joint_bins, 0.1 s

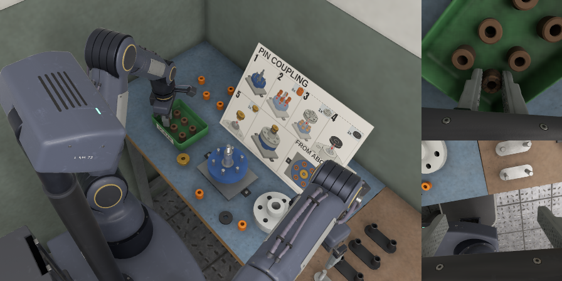R joints -10 -2 5 98 -19 89 17, 351 -230 276, 0 0 -100, 0 -100 0, 110. L joints -5 23 -44 110 -1 40 -79, 364 409 23, 0 0 -100, -70 -71 0, 23. Torso joints 487. Base. Camera -32 -420 1133, 34 49 -80, 82 -57 0

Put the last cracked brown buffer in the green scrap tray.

128 128 128 128 128 128 128 255 128 128 128 128 128 128 128 78 128 128 128 128
